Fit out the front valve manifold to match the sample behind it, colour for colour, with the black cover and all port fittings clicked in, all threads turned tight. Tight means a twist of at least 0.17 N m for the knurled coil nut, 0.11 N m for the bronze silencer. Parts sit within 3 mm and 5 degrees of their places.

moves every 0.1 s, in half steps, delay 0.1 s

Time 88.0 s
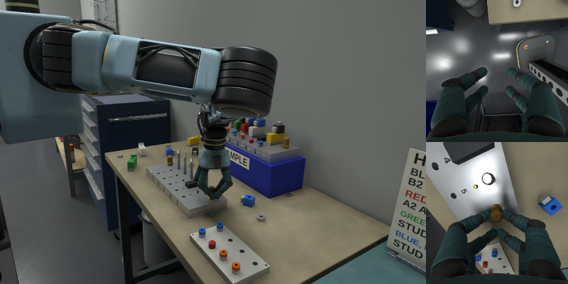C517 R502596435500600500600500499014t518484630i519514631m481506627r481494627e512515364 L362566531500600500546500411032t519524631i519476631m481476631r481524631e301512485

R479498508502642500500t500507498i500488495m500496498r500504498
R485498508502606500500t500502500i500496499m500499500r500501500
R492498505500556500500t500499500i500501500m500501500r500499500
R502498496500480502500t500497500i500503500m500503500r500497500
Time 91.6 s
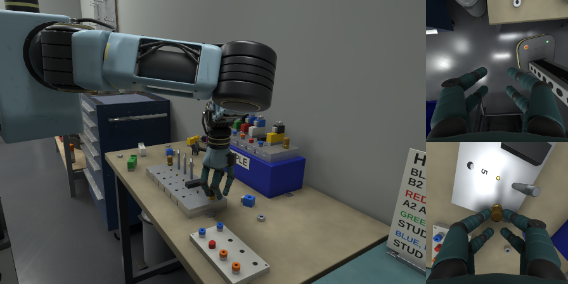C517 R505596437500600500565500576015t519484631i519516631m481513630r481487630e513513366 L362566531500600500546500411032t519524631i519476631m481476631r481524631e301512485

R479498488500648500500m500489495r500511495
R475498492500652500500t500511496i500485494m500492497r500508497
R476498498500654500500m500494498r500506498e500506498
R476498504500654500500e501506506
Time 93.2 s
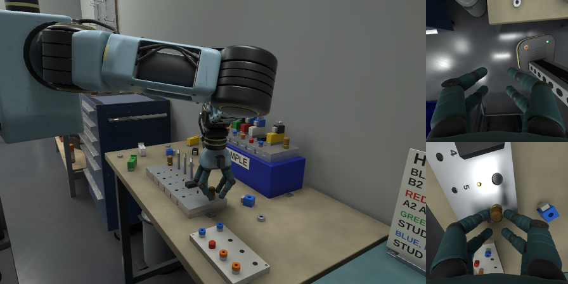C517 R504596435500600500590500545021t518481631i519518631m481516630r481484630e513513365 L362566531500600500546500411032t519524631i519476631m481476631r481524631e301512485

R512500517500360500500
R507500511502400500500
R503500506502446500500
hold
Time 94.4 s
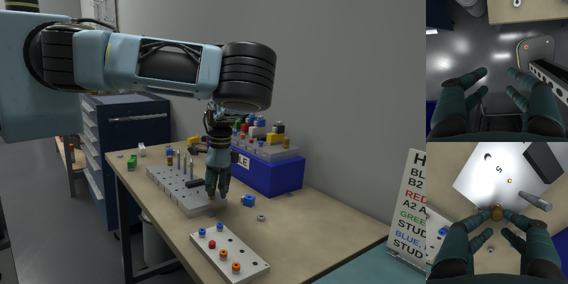C517 R506596438500600500539500592016t518484632i519517631m481515631r481485631e513512367 L362566531500600500546500411032t519524631i519476631m481476631r481524631e301512485

R484500481500644500500t500509496i500488495m500489496r500511496e498500484
R481498486500648500500t500510496i500485494m500487495r500513495
R479498490500650500500m500491496r500509496
R477498494500650500500t501511496i500485494m500494497r500506497
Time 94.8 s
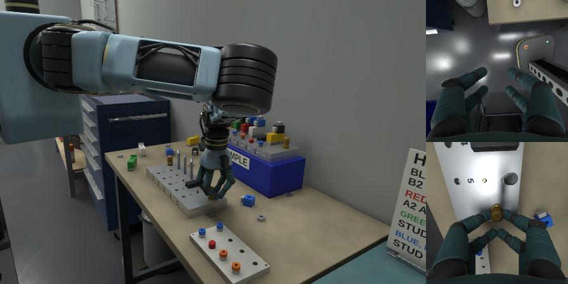C517 R503596435500600500595500532013t518485631i519515630m481506628r481494628e513513365 L362566531500600500546500411032t519524631i519476631m481476631r481524631e301513485

R476498498500650500500
R476498504500650500500
R479498508500642500500t500508497i500489496m500496498r500504498
R487498509502606500500t500503499i500496499m500499499r500501499
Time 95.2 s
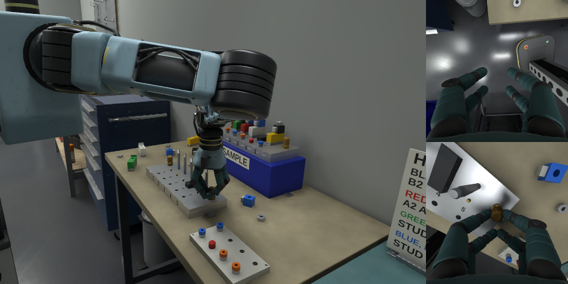C517 R499596435500600500586500448013t519485631i519515631m481506627r481494627e512516365 L362566531500600500546500411032t519524631i519476631m481476631r481524631e301513485

Rt500499500i500501500m500501500r500499500
R502498498502486500500t500497500i500503500m500503500r500497500e500492502
R509498491500426500500t500497500m500503500r500497500
R515498488500386500500
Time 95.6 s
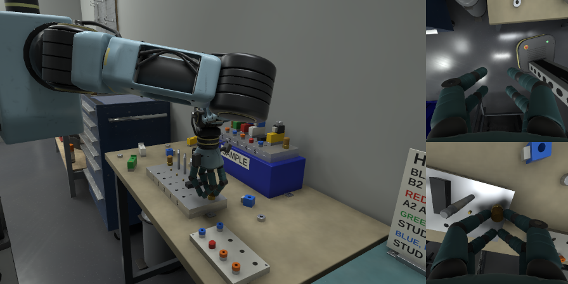C517 R499596436500600500577500436018t518483631i519518631m481508628r481492628e512516365 L362566531500600500546500411032t519524631i519476631m481476631r481524631e301512485

R519500488500370500500m500504501r500496501
R522500494500364500500m500506502r500494502
R522500498500364500500m500507503r500493503
R520500502500364500500t500499500m500506502r500494502e503488508
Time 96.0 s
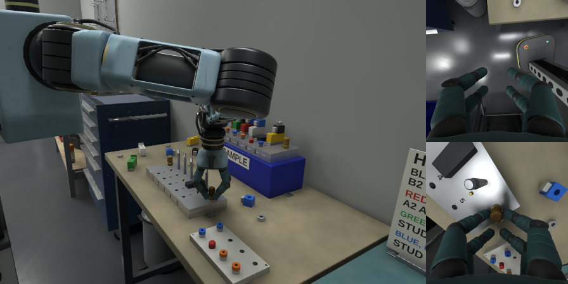C517 R502596435500600500600500505020t518482631i519518631m481513629r481487629e512514364 L362566531500600500546500411032t519524631i519476631m481476631r481524631e301512485

R519500506500370500500t500505500i500496500m500499502r500501502
R513498507500402500500t500505500
R504498504500448500500t500502500i500496500
R498498496500516500500t500502499i500498499m500498499r500502499
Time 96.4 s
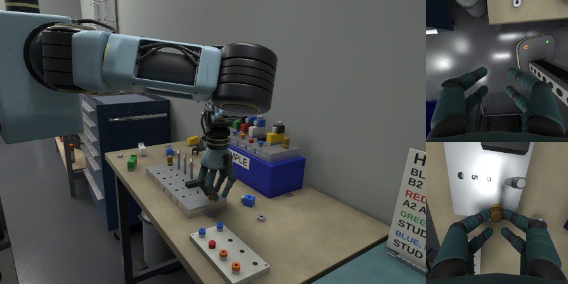C517 R505596436500600500573500569016t518484632i519516631m481514631r481486631e513513366 L362566531500600500546500411032t519524631i519476631m481476631r481524631e301512485

R491500491500576498500t500506498i500492497m500493497r500507497
R483500490500616500500t500510496i500486494m500488494r500512494
R479498492500632500500t500511496m500488495r500512495
R478498496500634500500t500511495i500486494m500491496r500509496e500502498
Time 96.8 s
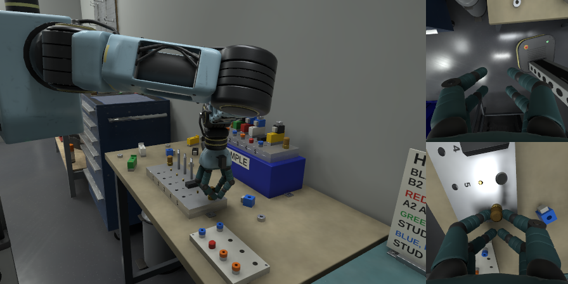C517 R503596435500600500598500522014t518485631i519515630m481506628r481494628e512514364 L362566531500600500546500411032t519524631i519476631m481476631r481524631e301512485

R478498500500636500500t500511496
R478498504502636500500
R481498508502630500500t501508497i500489496m500495498r500505498
R486498505500598500500t500502499i500496499m500498499r500502499
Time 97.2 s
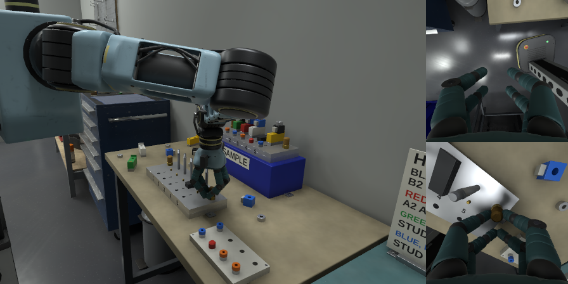C517 R499596436500600500585500447013t518485630i519515630m481506628r481494628e512515365 L362566531500600500546500411032t519524631i519476631m481476631r481524631e301512485

R492500503t500498500i500501500m500501500r500499500
R499500494500490500500t500496500i500503500m500503500r500497500
R507500491500436500500m500503500r500497500
R513500489500402500500
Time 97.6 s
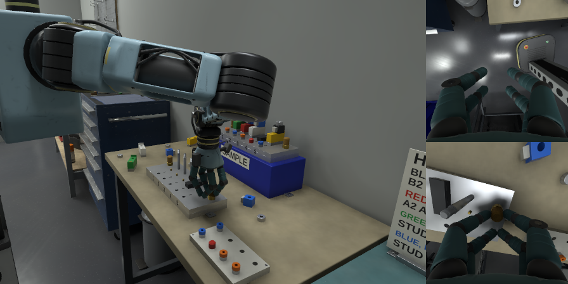C517 R499596436500600500580500439020t518482630i519518631m481509628r481491628e512516365 L362566531500600500546500411032t519524631i519476631m481476631r481524631e301512485

R517500490500388500500m500505501r500495501
R518500494500384500500m500507502r500493502e502486498
R518498496500382500500m500507502r500493502e502484502
R518498500500382500500m500506502r500494502
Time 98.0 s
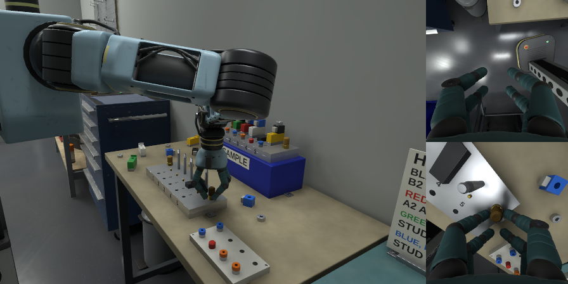C517 R502596435500600500600500493021t518481630i519518631m481514629r481486629e512515364 L362566531500600500546500411032t519524631i519476631m481476631r481524631e301512485

R516498502500388500500
R512498503500422500500
R506500499500458500500t501500501
R500500498
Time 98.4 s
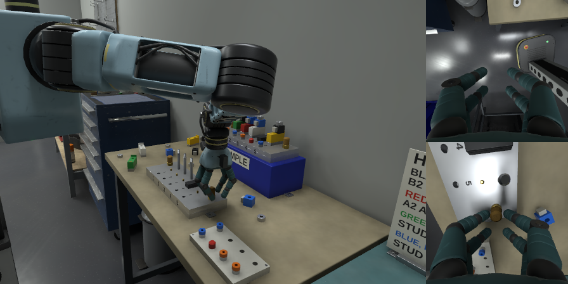C517 R504596436500600500587500550021t518481631i519518631m481518631r481482631e513513365 L362566531500600500546500411032t519524631i519476631m481476631r481524631e301512485

Rm500501500
Rr500499500
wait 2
R500500498500504500500t500506499i500496500m500496500r500504500
R500500498500508500500
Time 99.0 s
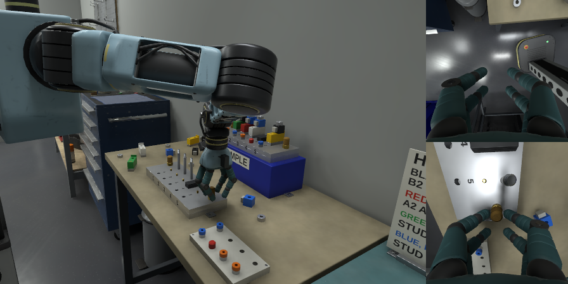C517 R504596436500600500586500551021t519481631i519518631m481519631r481481631e513513365 L362566531500600500546500411032t519524631i519476631m481476631r481524631e301512485

R498500496500512500500t500506499i500496500m500496500r500504500
R498500496502514500500t500499500i500501500m500496500r500504500
R498500496502514500500t500499500m500496500r500504500
R498500498500516500500t500510496i500485494m500487495r500513495
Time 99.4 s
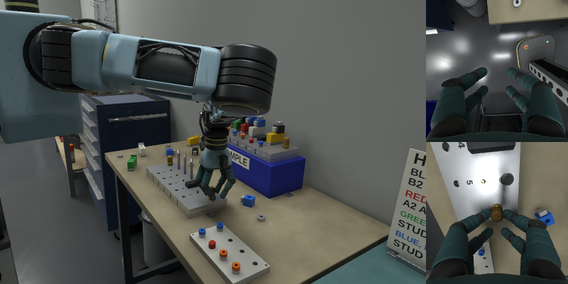C517 R504596435500600500589500545017t519484631i519517631m481514631r481486631e513513364 L362566531500600500546500411032t519524631i519476631m481476631r481524631e301512485

R496500496500530500500t500521491i500470485m500475486r500525486
R494498497500546500500t500527485i500462476m500468477r500532477
R492498497500558500500m500473480r500527480
R492498497500560500500t500526486i500463476
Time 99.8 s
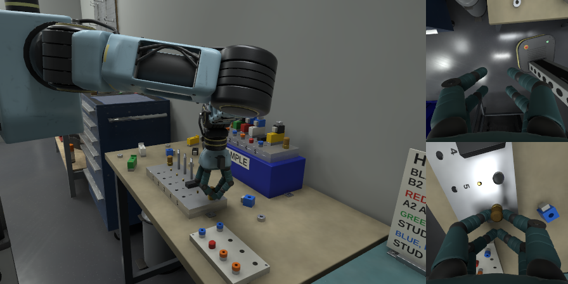C517 R503597435500600500596500528012t518486630i519514630m481505627r481495627e512514364 L362566531500600500546500411032t519524631i519476631m481476631r481524631e301512485

R494498497500544500500
hold
R500498498500510500500
R500498498
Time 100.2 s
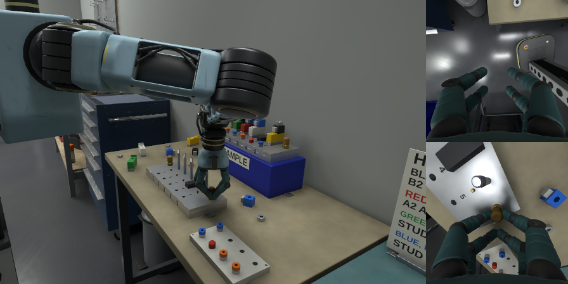C517 R502597435500600500600500506012t517486630i519514630m481505627r481495627e512514364 L362566531500600500546500411032t519524631i519476631m481476631r481524631e301512485

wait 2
Rt501514494i500479490m500486492r500514492
R500496498t500499500i500499500m500499500r500499500
Rt500498500i500502500m500502500r500498500
R500496496t500497500i500504500m500504500r500496500
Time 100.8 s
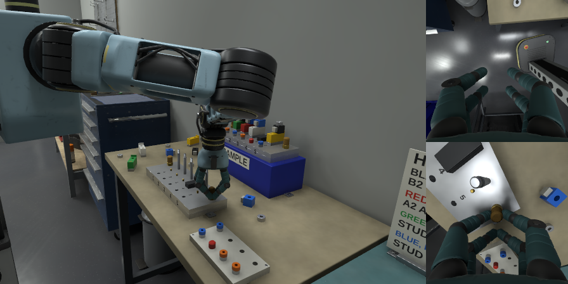C517 R502596435500600500600500504015t517484631i519515631m481506628r481493628e512514364 L362566531500600500546500411032t519524631i519476631m481476631r481524631e301512485

R501496488502498500500t500497500i500504500m500504500r500497500
R503496474502494500500
R509498449500486500500t500499500i500501500m500505501r500495501
R514498422500480500500t501499500i500501500m500507502r500493502
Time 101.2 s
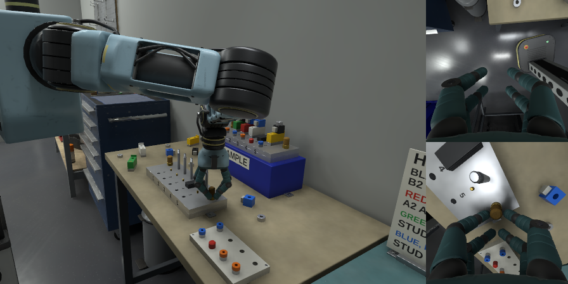C517 R502596434500600500600500505022t517481631i519519631m481510628r481490628e512514362 L362566531500600500546500411032t519524631i519476631m481476631r481524631e301512485

R520498396500472500500i500501500m500508502r500492502
R522498377500468500500m500507502r500493502
R522496379498468500500i500501500
R520496394498472500500m500503501r500497501
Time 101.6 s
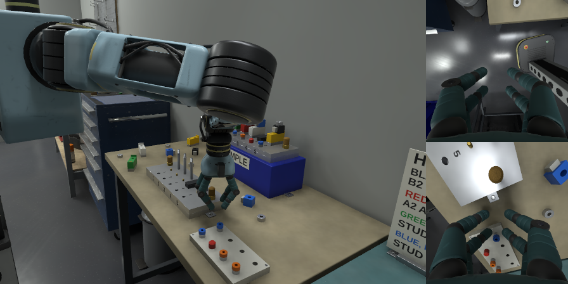C517 R506595416500600501598500522024t518480631i519520631m481518630r481482630e505512342 L362566531500600500546500411032t519524631i519476631m481476631r481524631e301512485

R514498420498478500500
R509500447498486500500
R505500469498492500500
hold
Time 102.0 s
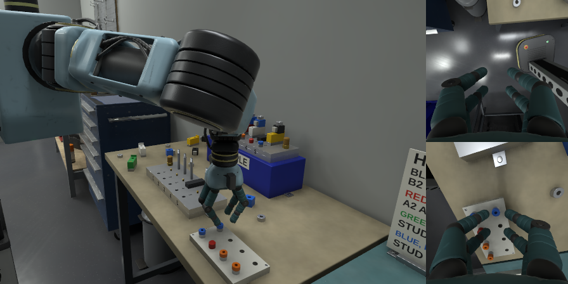C517 R509595403500600501594500533024t518480631i519520631m481520631r481480631e500511333 L362566531500600500546500411032t519524631i519476631m481476631r481524631e301512485

hold
hold
hold
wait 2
R498508500
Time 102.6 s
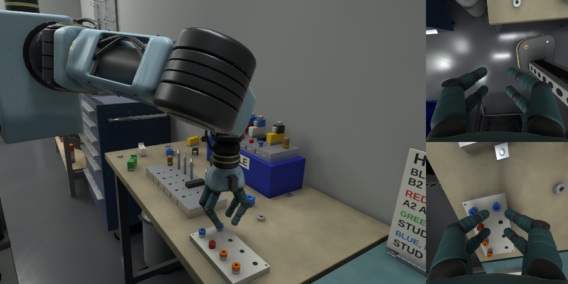C517 R509595402500600500594500535024t518480631i519520631m481520631r481480631e499511332 L362566531500600500546500411032t519524631i519476631m481476631r481524631e301512485

R498516500
R498528500
R498534498
R498530498
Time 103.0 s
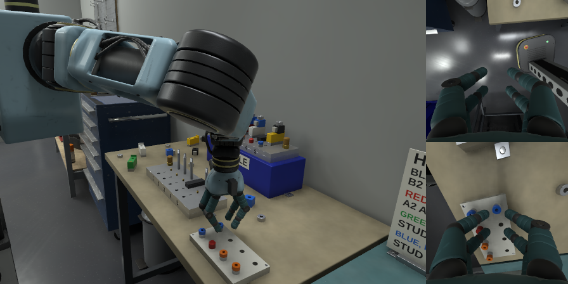C517 R509599402500600500594500535024t518480631i519520631m481520631r481480631e500511334 L362566531500600500546500411032t519524631i519476631m481476631r481524631e301512485

R498524498t500504500i500495500m500496500r500504500
R500514498
Rt500504500m500496500r500504500
Rt500504500i500495500m500496500r500504500
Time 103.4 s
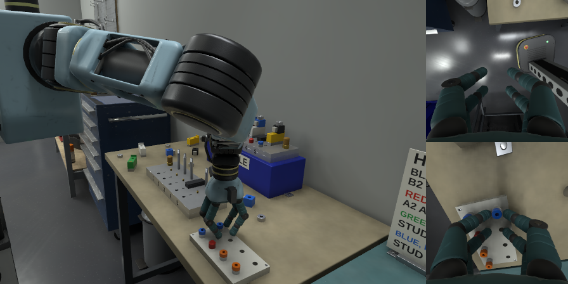C517 R509602402500600500594500534017t518483631i519517631m481517631r481483631e501512335 L362566531500600500546500411032t519524631i519476631m481476631r481524631e301512485

Rt500504500i500495500m500496500r500504500
Rt500499500i500500501m500496500r500504500
Rt500502499i500496498m500498499r500502499
Rt500505498i500491496m500494497r500506497
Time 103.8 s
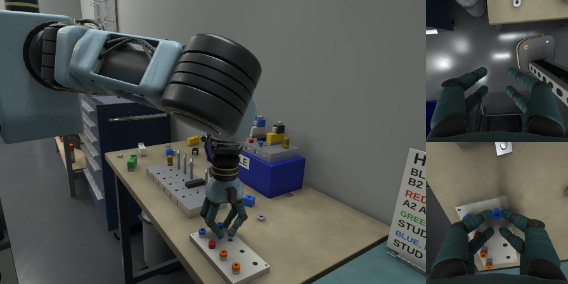C517 R509602402500600500594500535014t518485631i519515632m481512631r481487631e501512335 L362566531500600500546500411032t519524631i519476631m481476631r481524631e301512485

R498496498t500506498
R498490500t500506498i500492497m500495498r500505498
R498484500
R494474505
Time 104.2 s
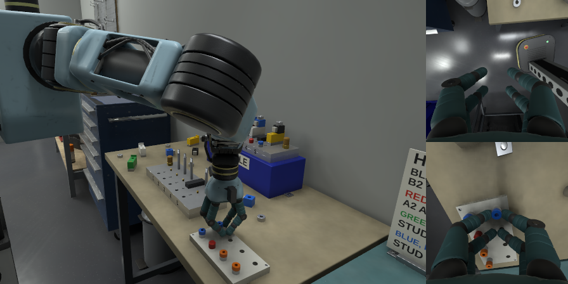C517 R509601402500600500594500535011t518486631i519513631m481507628r481493628e500512334 L362566531500600500546500411032t519524631i519476631m481476631r481524631e301512485

R489464513
R477458530
R463460552e525494534
R445470576e542494564
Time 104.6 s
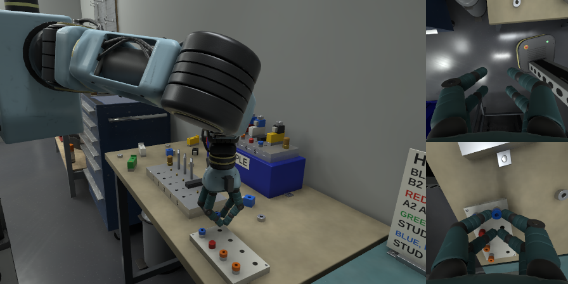C517 R505595406500600500594500534011t518486631i519513631m481507628r481493628e502511336 L362566531500600500546500411032t519524631i519476631m481476631r481524631e301512485

R431480595e553498591
R422490606
R418496610
R424506602
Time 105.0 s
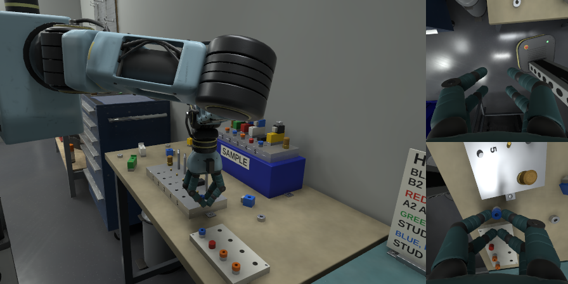C517 R494593423501600499594500535011t518486631i519513631m481507628r481493628e510512354 L362566531500600500546500411032t519524631i519476631m481476631r481524631e301512485

R434512587
R450514563
R466514542
R482510522
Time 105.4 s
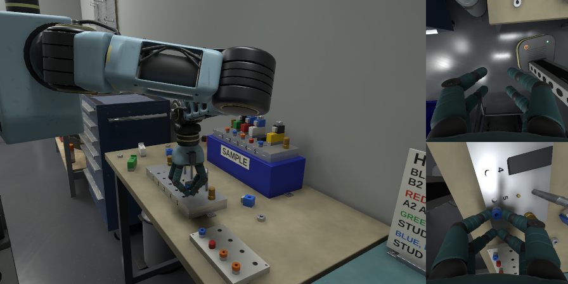C517 R484595436500600499594500535011t518486631i519513631m481507628r481493628e513515370 L362566531500600500546500411032t519524631i519476631m481476631r481524631e301513485

R493504509
hold
hold
R500500498502500500500
hold
